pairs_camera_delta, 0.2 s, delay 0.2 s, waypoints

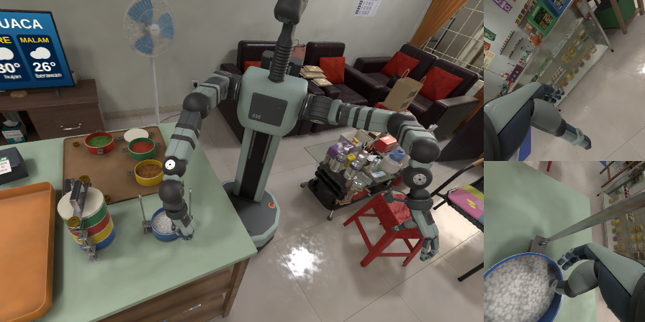R -213 240 833, -52 57 64, 79 61 11, 29, tips 12 19 104, 20 60 105, 5 60 105, -8 34 55. L 490 240 721, -14 76 63, -44 -62 65, 81, tips 13 10 103, 18 -89 104, 3 -89 105, -11 -90 102. Base. Camera 810, 15 -73 -67

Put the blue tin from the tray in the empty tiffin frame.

R: position x=+5 y=-9 z=+10 rotation rx=+0.1 ry=-0.2 rz=+0.4 grip=-1 thumb thumb_x=+0 thumb_y=+0 thumb_z=+0 index index_x=+0 index_y=+0 index_z=+0 middle middle_x=+0 middle_y=+0 middle_z=+0 ring ring_x=+0 ring_y=+0 ring_z=+0 | L: position x=-1 y=+0 z=+0 | base forward=+0 left=+0 turn_left=+0.0
